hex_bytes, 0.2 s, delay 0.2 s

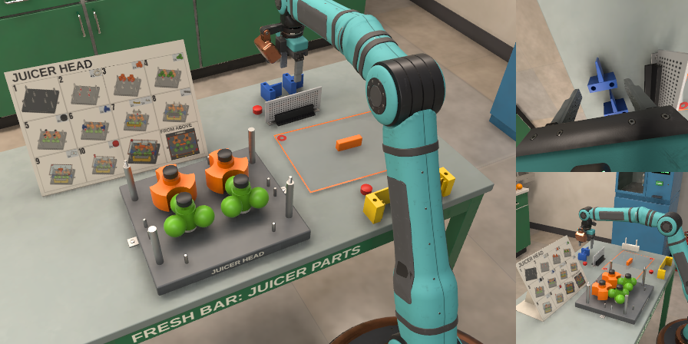R 85 814 1314, 0 100 0, 43 0 -90, 78. Base. Camera 884, -1 68 73, 100 1 0

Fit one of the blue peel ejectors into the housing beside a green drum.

7EC80F8AB8008008004B1800800800
